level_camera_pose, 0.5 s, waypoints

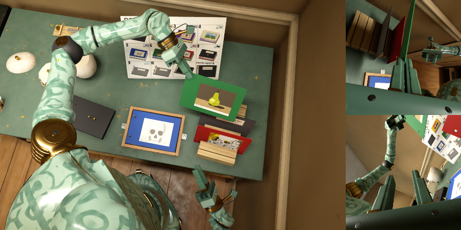R 83 1054 113, -43 -34 83, 25 84 47, 30. L 54 916 428, 54 59 -60, -27 -55 -79, 1. Base. Camera 2019, 0 96 29, 100 0 0
R521763278457466583525584547030 L514729357554559440473445421001 B500500500

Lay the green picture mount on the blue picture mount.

L489740339546541421474422444000
